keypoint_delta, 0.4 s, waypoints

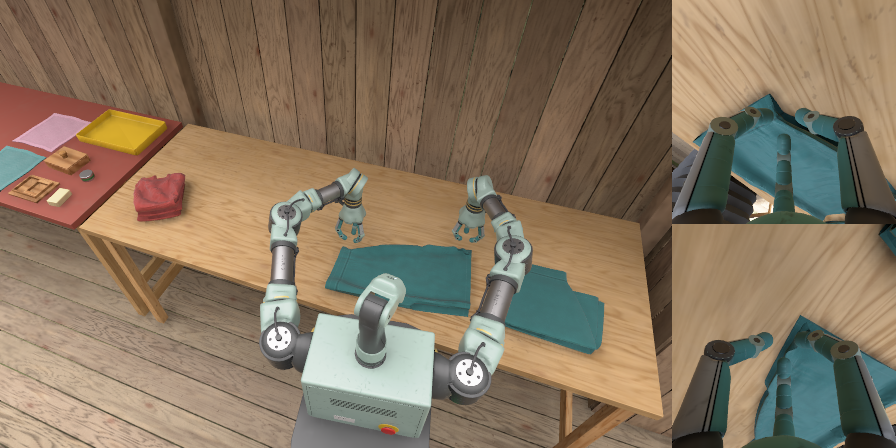R 434 1159 992, 2 100 4, -25 4 -97, 30, tips 0 -23 147, 20 11 147, -20 12 147. L 23 1160 1002, -4 99 -11, 36 12 92, 30, tips 0 23 147, 19 -11 147, -20 -12 147. Base. Camera 1226, -2 74 67, 100 3 0

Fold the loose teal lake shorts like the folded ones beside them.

R491495499496500506503501495t500497500i502502500m498501500 L505493486499501510505501497t500502500i503498500m498499500 B500500500
